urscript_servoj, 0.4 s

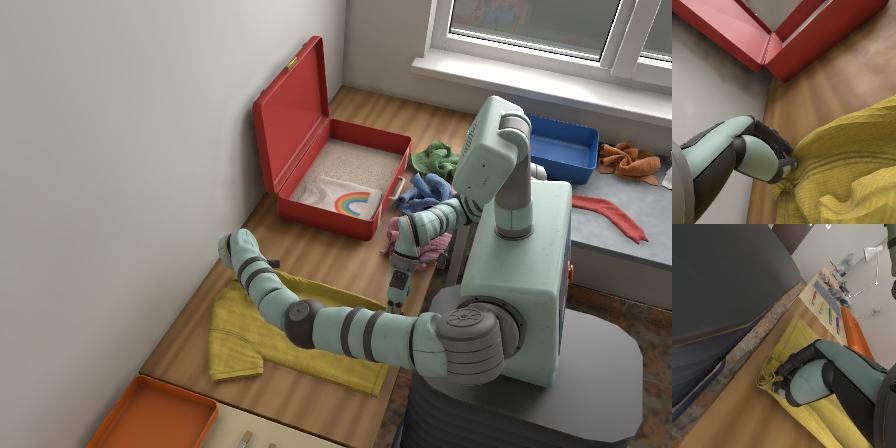R joints 29 40 -43 142 78 -97 21, 280 -64 25, -1 -4 -100, 8 100 -4, 0, tips 13 36 102, 19 46 105, 3 46 104. L joints 83 15 -60 43 101 -57 -16, 650 -62 23, 0 -3 -100, -43 90 -3, 0, tips 14 -34 103, 18 -48 105, 3 -46 104. Torso joints 152. Base. Camera 127 922 1171, 22 -71 -67, -94 -34 4
servoj([0.5028, 0.7062, -0.7571, 2.4861, 1.3635, -1.7004, 0.3603]) # right
rq_move(255) # right
set_thumb([0.013, 0.036, 0.102]) # right
set_index([0.019, 0.046, 0.105]) # right
set_middle([0.003, 0.046, 0.104]) # right
servoj([1.4535, 0.2685, -1.0407, 0.7583, 1.7569, -0.9887, -0.2713]) # left
rq_move(255) # left
set_thumb([0.014, -0.034, 0.103]) # left
set_index([0.018, -0.048, 0.105]) # left
set_middle([0.003, -0.046, 0.104]) # left
set_torso([0.152])
set_base([0.000, 0.000, 0.0000])

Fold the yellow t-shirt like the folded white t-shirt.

servoj([0.8208, 0.6290, -0.9067, 2.5044, 1.5297, -1.9604, 0.7799]) # right
set_thumb([0.017, 0.060, 0.089]) # right
set_index([0.016, 0.026, 0.095]) # right
set_middle([0.004, 0.039, 0.100]) # right
servoj([1.4019, 0.4242, -0.9741, 0.9801, 1.8019, -0.9974, -0.2352]) # left
set_thumb([0.017, -0.060, 0.089]) # left
set_index([0.016, -0.027, 0.095]) # left
set_middle([0.004, -0.037, 0.100]) # left
